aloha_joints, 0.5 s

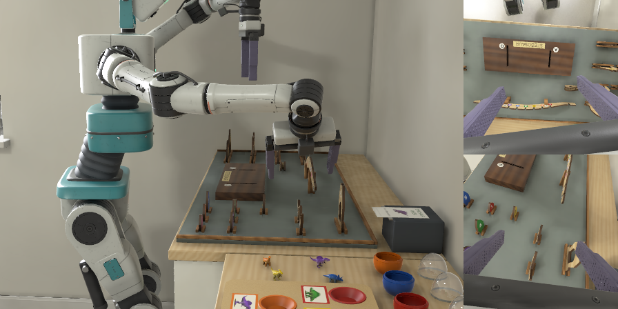R joints 66 68 -56 46 -62 100 -105, 479 -494 162, 15 67 -73, 99 -13 9, 128. L joints 126 10 -99 76 125 -97 66, 441 10 351, 0 0 -100, 0 100 0, 128. Torso joints 361. Base. Camera 133 -1742 466, 14 97 -20, 99 -14 1
[2.196, 0.169, -1.723, 1.325, 2.176, -1.685, 1.145, 1.00, 1.154, 1.185, -0.969, 0.802, -1.077, 1.747, -1.829, 1.00, 0.361, 0.000, 0.000, 0.000]

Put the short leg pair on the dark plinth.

[2.200, 0.166, -1.721, 1.315, 2.180, -1.693, 1.141, 1.00, 1.495, 0.917, -1.358, 0.655, -1.252, 1.737, -1.626, 1.00, 0.357, 0.000, 0.000, 0.000]
